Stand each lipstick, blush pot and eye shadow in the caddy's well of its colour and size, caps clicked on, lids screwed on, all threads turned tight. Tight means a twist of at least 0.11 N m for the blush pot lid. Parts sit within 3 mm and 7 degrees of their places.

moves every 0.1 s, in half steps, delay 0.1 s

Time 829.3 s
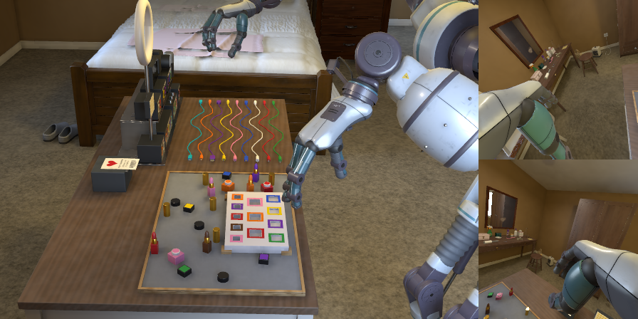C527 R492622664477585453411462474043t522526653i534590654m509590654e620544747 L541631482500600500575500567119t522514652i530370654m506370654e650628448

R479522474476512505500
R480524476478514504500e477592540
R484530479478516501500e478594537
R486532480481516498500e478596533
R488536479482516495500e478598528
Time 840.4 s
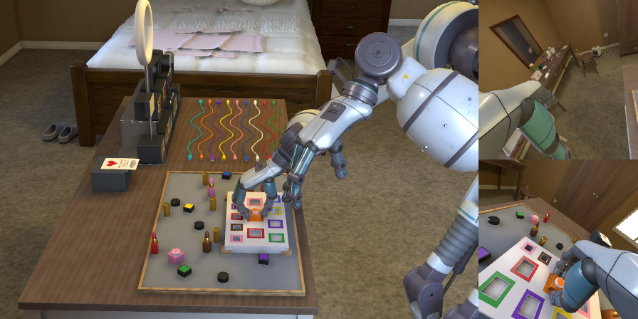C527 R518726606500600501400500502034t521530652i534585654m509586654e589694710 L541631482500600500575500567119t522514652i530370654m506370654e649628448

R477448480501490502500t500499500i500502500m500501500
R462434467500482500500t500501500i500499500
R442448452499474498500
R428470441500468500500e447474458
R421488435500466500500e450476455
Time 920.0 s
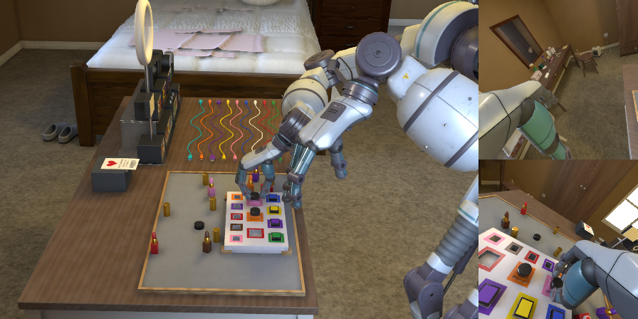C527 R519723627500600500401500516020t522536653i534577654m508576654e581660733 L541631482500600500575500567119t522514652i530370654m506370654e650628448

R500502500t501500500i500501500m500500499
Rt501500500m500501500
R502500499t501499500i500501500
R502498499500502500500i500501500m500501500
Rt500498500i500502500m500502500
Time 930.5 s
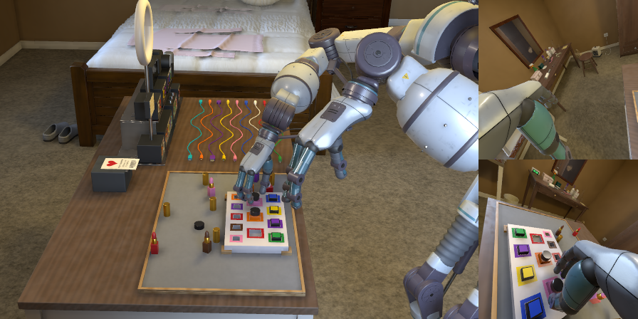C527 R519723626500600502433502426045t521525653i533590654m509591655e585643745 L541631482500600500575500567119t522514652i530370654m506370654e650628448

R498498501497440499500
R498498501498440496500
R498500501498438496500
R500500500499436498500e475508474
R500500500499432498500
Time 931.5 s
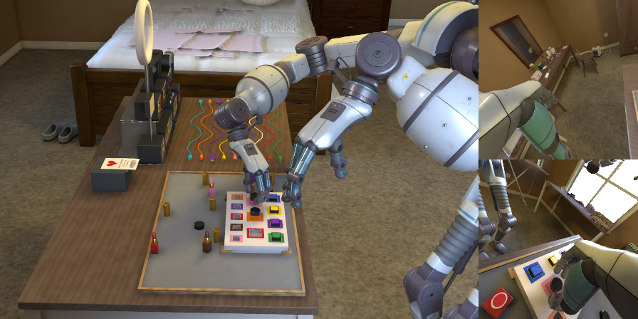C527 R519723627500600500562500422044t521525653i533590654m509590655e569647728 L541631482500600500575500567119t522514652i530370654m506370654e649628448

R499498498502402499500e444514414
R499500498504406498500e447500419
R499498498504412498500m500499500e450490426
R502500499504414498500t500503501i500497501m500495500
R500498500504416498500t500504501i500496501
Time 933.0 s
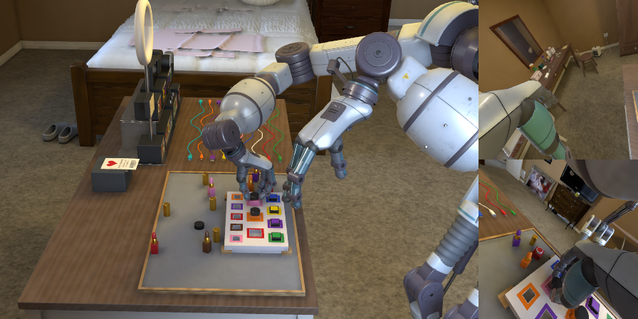C527 R518723627500600501594500533023t522534654i534578656m509577655e552644702 L541631482500600500575500567119t522514652i530370654m506370654e649628448

hold
R500500500500508500500t501513497i499491497
R499500498500520500500
R500500500500534500500
R500500500500546500500m500494498e512500525
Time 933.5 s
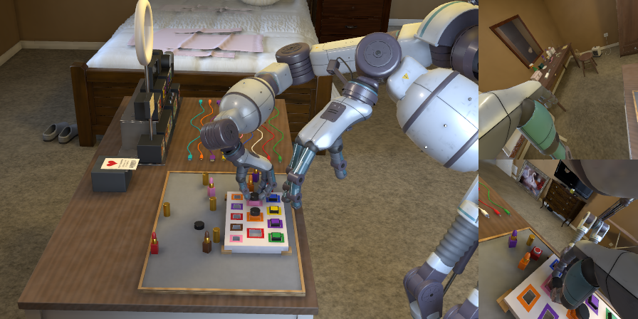C527 R518723626500600501597499524021t521536653i535578655m509577654e552644703 L541631482500600500575500567119t522514652i530370654m506370654e649628448

R500500500498556501500
R498500501498562501500t503514497i498491498
R499500503497566499500t503515496i498490497m500493497
R500500500497566499500t503517495m500492497e528496551
R501502502498566501500i498489497
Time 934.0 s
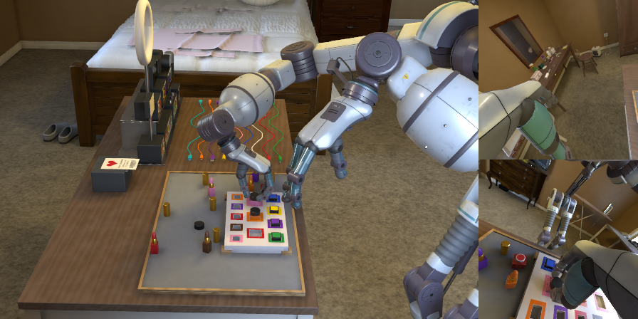C527 R518723627501600501596500471020t521536653i535577655m509577654e557645712 L541631482500600500575500567119t522514652i530370654m506370654e650628448

R500500500498564501500t504517495
R501500502498566501500
R500500500498566501500e535486556
R501500502498566501500
R500500500498564501500
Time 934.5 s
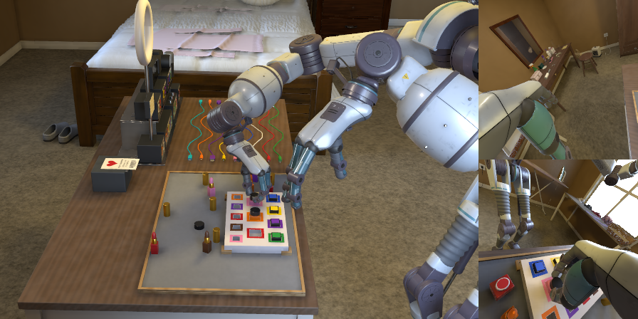C527 R518723627501600502562501422020t521536653i535577655m509576654e565643725 L541631482500600500575500567119t522514652i530370654m506370654e650628448

R502500499498564501500
R503500501498566501500
R500500500496566502500
R497500499497566504500e532474540
R502502499502478499500
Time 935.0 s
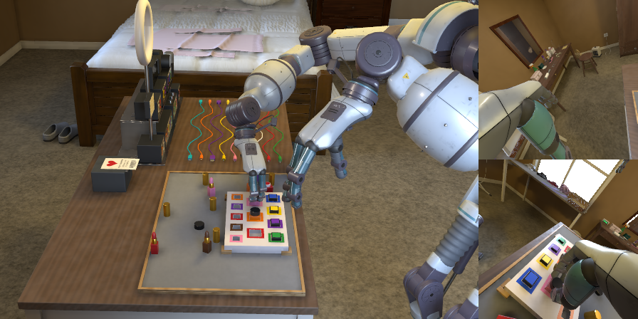C527 R519723627501600501508501400020t521536653i535576655m509576654e575639738 L541631482500600500575500567119t522514652i530370654m506370654e650628448

hold
R501502497
hold
hold
Rt503515496i497490497m500495498
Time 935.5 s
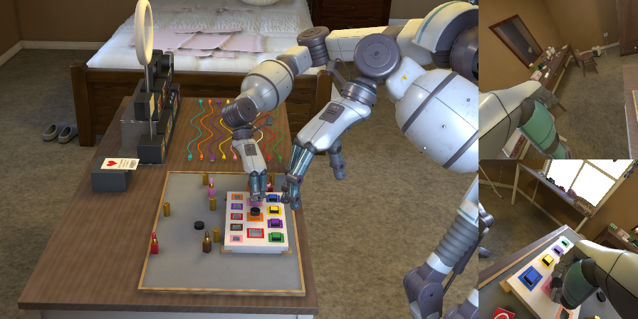C527 R519723627501600502523502403020t522536653i535577655m509576654e573639736 L540632482500600500575500567119t522514652i530370654m506370654e649628448

R500500500500500500500t503512497i497492497m500496499
R501500502498508501500
R502500504496518502500
R502498504496532502500t502513497
R504500503498544501500t502515497i499490497m500495498
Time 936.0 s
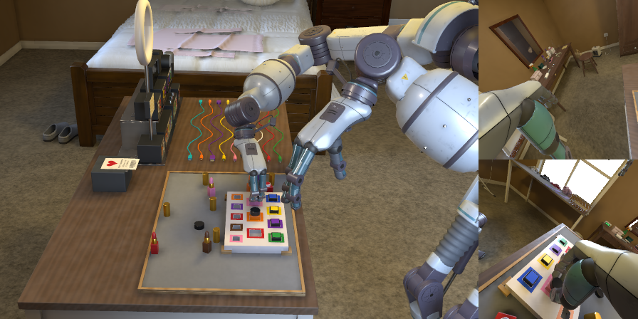C527 R519723627501600500514500401021t522535653i533577655m509576654e575639738 L540632482500600500575500567119t522514652i530370654m506370654e650628448

R503500501500552500500t503516496m500494498
R501500502500556500500t504518496i498489497m499493497
R503502501500558500500m499492497
R503500501500558500500
R503500501500552500500i498488496e520510515
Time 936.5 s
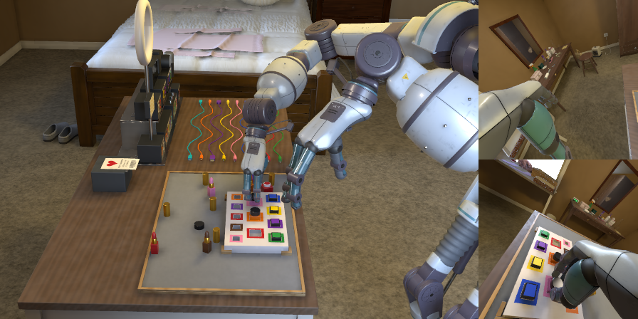C527 R519723627501600500466501406020t522537653i534577655m508577654e580635744 L541631482500600500575500567119t522514652i530370654m506370654e650628448

R503502501501544502500
R503502501501540502500
R503502501500538500500
R501502502500538500500
R501502502500538500500
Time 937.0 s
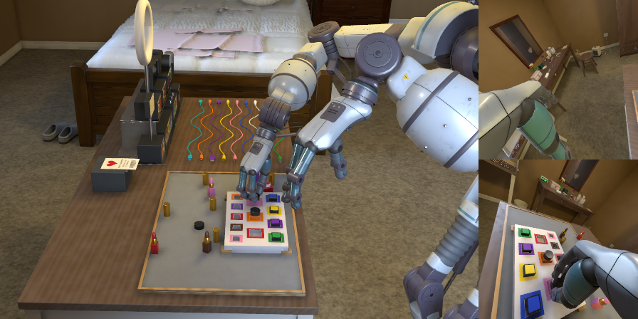C527 R519723627501600500433500425020t520537653i534576655m508577654e584638746 L541631482500600500575500567119t522514652i530370654m506370654e650628448

R503502501501530502500
R501502502501520502500
R501502502502516499500
R501502502502514499500
R500500500500496500500t508517495
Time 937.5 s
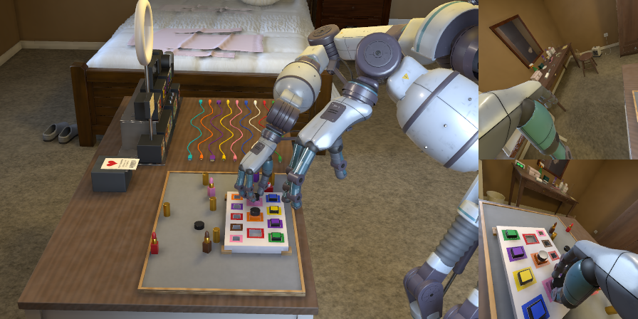C527 R519723627500600500419500441020t519537653i534576655m509578655e584640746 L541631482500600500575500567119t522514652i530370654m506370654e650628448

hold
hold
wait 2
Rt505511497i498493498m500494498
R501498502t501503500i500498500m500499500
Rt500499500i500501500m500501500
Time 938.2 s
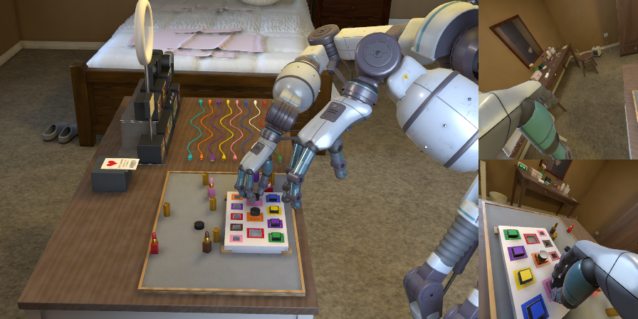C527 R519723627500600500421500438020t520536653i534576655m509577655e584640746 L541631482500600500575500567119t522514652i530370654m506370654e649628448

R500498500
Rt501499500i500501500m500501500
Ri500501500
Rt501497500i500504500m500504500
R500498500t501493499i500510499m500507499
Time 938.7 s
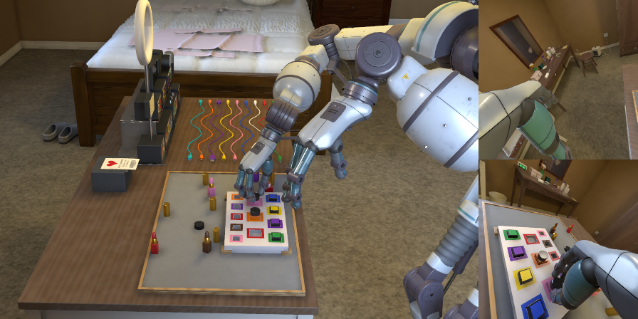C527 R519723627500600500421500439024t520534654i535578655m509579655e584640746 L541631482500600500575500567119t522514652i530370654m506370654e649628448

R500486500t501492499i499511499m500509499
R500472500t501495500i499507500
R500454500
R500446500
R500458500t500501500
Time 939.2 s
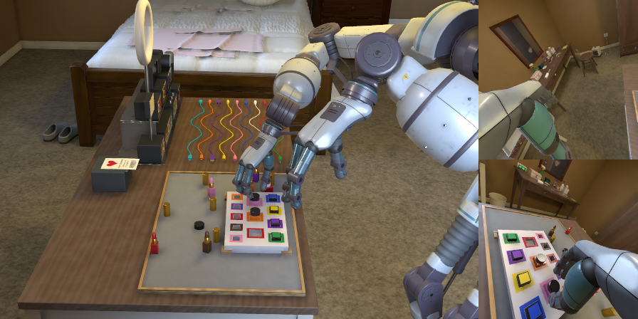C527 R519718627500600500421500439042t521526653i534589655m509589654e585638747 L541631482500600500575500567119t522514652i530370654m506370654e649628448

R501480502
R500494500
hold
hold
hold
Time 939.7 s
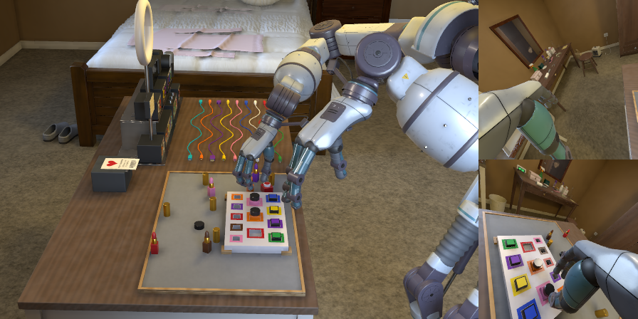C527 R519712627500600500421500439041t521527653i534589655m509589654e585636748 L541631482500600500575500567119t522514652i530370654m506370654e649628448

Rt500499500i500502500m500499500
Rt500490502i498512502m499490495
Rt500476502i496522502m498474475
Rt500469500i492533499m499467451
Rt500470497i490528496m501477451
Rt500480497i492518496
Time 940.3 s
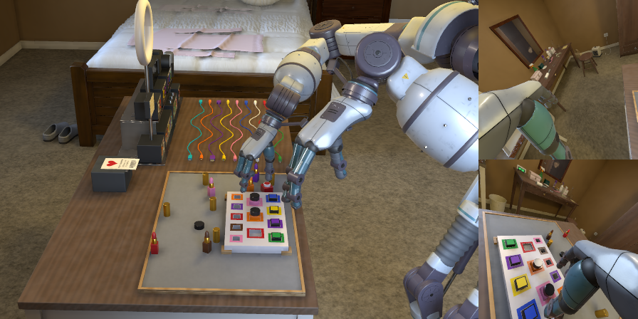C527 R519712627500600500421500439065t521502655i528618656m507557618e585636747 L541631482500600500575500567119t522514652i530370654m506370654e649628448

Rt500489498m501499485
hold
Rm500500496
R500494500t500503501i499497501
R501486502t500506501i499494501
